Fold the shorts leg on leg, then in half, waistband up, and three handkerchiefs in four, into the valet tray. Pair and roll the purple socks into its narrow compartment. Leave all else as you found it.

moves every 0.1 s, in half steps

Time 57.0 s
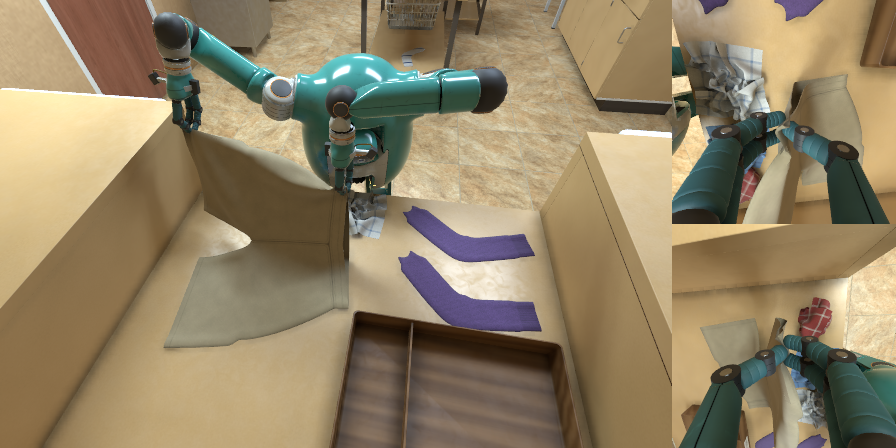C550 R398634448484598486519517597000t500495642i512507645m488506645e387605522 L500662415498599489480489403000t500507643i512494644m488493645e577601423

R508472511497500501500
R508472511497500501500
R505472512497500501500
R506476510497500501500
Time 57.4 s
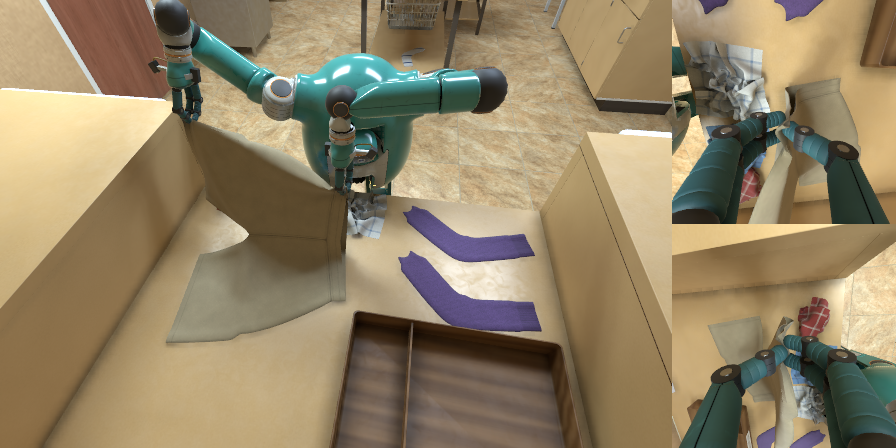C550 R400627450483597484519519596000t500495642i512507645m488506645e387604522 L500662415498599489480489403000t500507643i512494644m488493645e577601423

R504486506
hold
hold
hold
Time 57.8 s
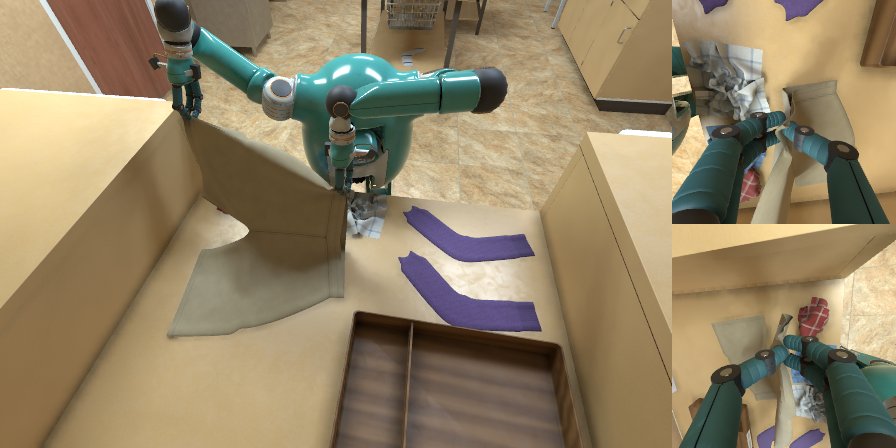C550 R400626451483597484519519596000t500495642i512507645m488506645e387604522 L500662415498599489480489403000t500507643i512494644m488493645e577601423

hold
hold
hold
hold
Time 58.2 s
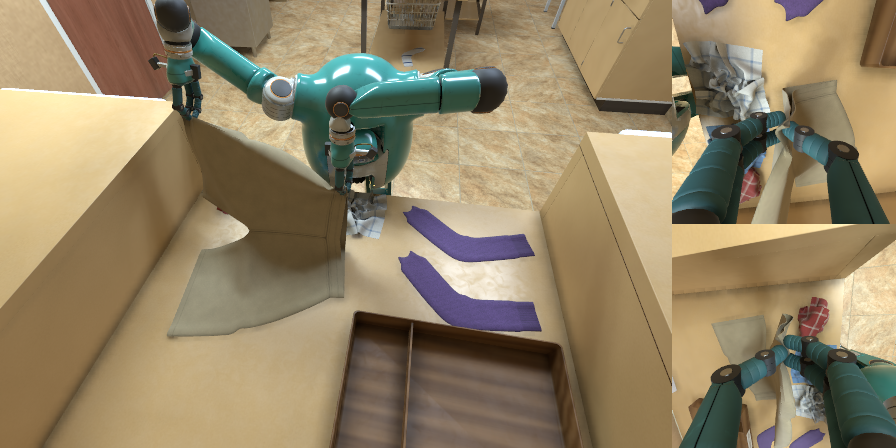C550 R400626451483597484519519596000t500495642i512507645m488506645e387604522 L500662415498599489480489403000t500507643i512494644m488493645e577601423

hold
hold
hold
R498504486 L501502498
R494510472 L501506498
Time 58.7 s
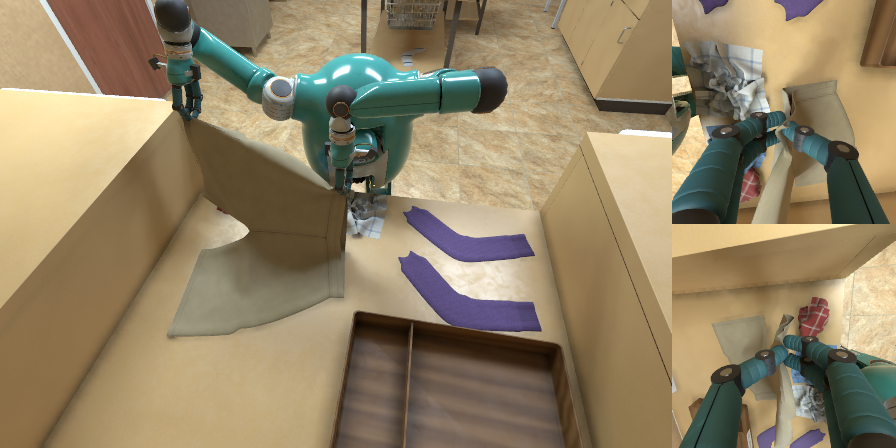C550 R400626450483597484519519596000t500495642i512507645m488506645e387604521 L500662415498599489480489403000t500507643i512494644m488493645e577601423

R492516462498500499500 L500510496
R491516460 L499510497500498500500
R491516460 L499510497
R490518457498498499500 L499510497
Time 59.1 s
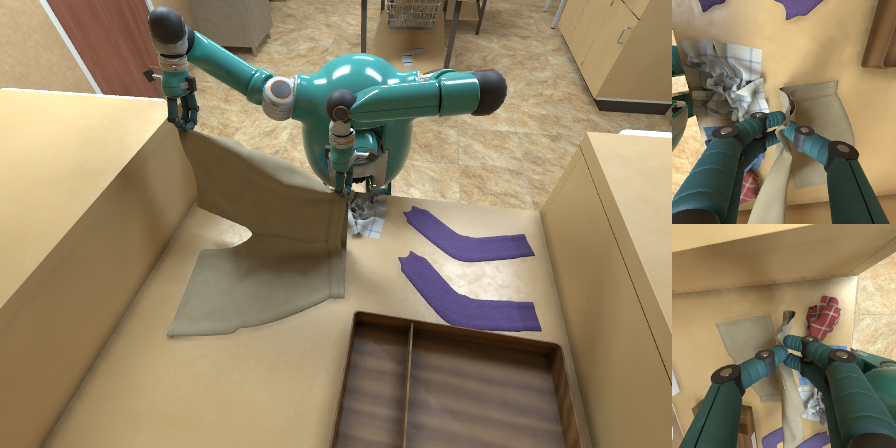C550 R399630442483597483519520596000t500495642i512507645m488506645e384605514 L500664414498599489480489403000t500507643i512494644m488493645e577602422

R490518454 L500510496500498500500
R490520454498500499500 L502510496
R491520455 L502512496
R491518455498500499500 L501512498
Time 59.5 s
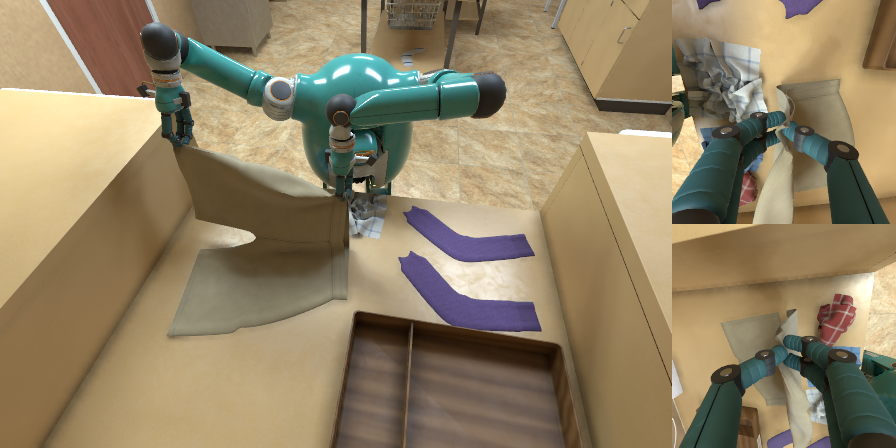C550 R396634433484597483519520596000t500495642i512507645m488506645e381607506 L500666413498599489481489402000t500507643i512494644m488493645e577603422

R491516455 L499512497500498500500
R491518455498500499500 L500510496e497498501
R490518457 L500510496
R491516460498500499500 L499508497
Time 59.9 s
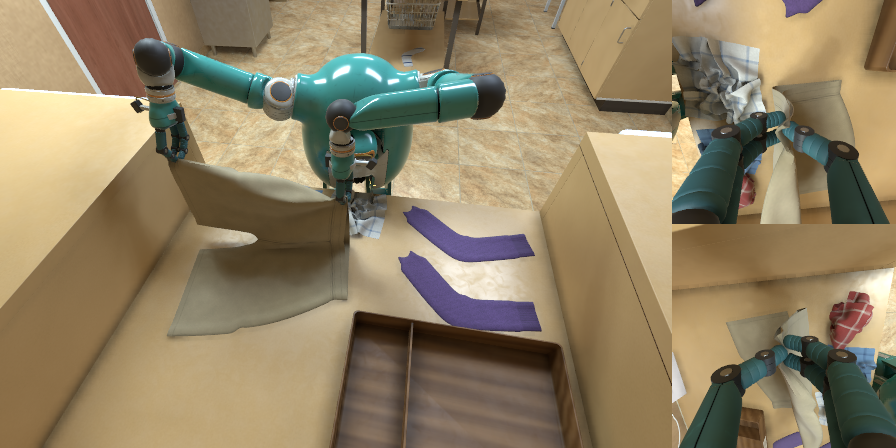C550 R394638422485597482519521596000t500495642i512507645m488506645e379612496 L500669412498599489482489402000t500507643i512494644m488493645e576603421

R492516462498500499500 L501510498
R494514468 L501508498500498500500
R496508482
R498502495
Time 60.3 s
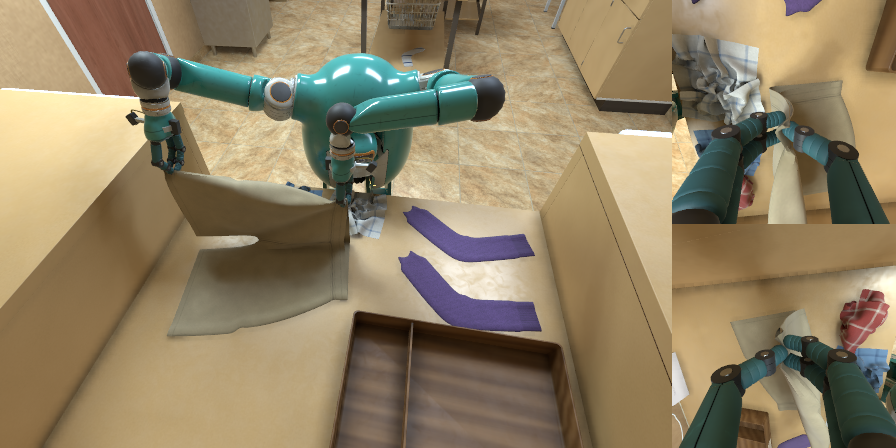C550 R393641415486597481519521596000t500495642i512507645m488506645e377616490 L500671412498599489483489402000t500507643i512494644m488493645e576604421

hold
hold
hold
hold
